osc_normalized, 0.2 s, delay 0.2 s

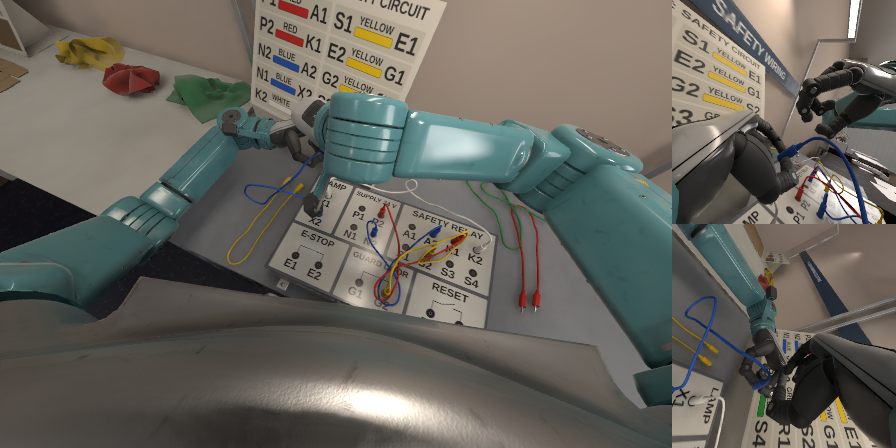R 433 72 1053, 47 -12 -87, 62 75 23, 11, tips 17 28 106, 18 66 107, 6 44 75. L 443 68 1000, -61 -75 -26, -66 66 -36, 1, tips 18 -35 106, 19 -57 107, 6 -44 63. Base. Camera 125 9 1354, 44 6 -90, 14 -99 0

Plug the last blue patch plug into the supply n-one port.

[0.002, 0.000, -0.002, 0.000, 0.000, 0.000, 0.76, 0.000, 0.000, 0.000, 0.000, 0.000, 0.000, 0.000, 0.000, 0.000, 0.000, 0.000, -0.005, 0.004, -0.001, -0.005, 1.00, 0.000, 0.000, 0.000, 0.000, 0.000, 0.000, 0.000, 0.000, 0.000, 0.000, 0.000, 0.000]
